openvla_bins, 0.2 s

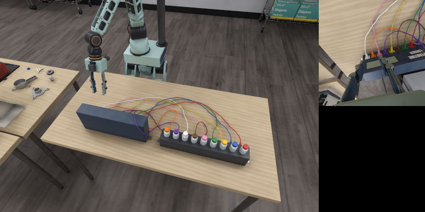R -343 -92 1071, -6 85 52, 96 19 -19, 50. Base. Camera 936, -3 -66 -75

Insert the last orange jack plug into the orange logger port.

129 113 121 128 128 128 92 128 128 128
